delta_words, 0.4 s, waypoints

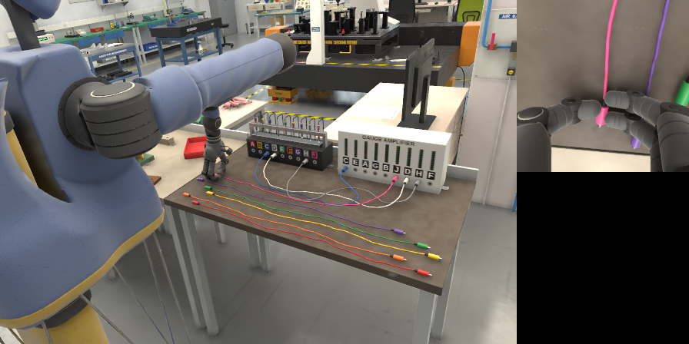R -261 777 1463, -7 100 5, -51 1 -86, 3, tips 0 -14 158, 15 11 159, -15 13 159. Base. Camera 779, -5 47 88, 99 10 0

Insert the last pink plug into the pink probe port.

R up 16 cw 1 close 3t500522484i500482489m500481488 B500500500
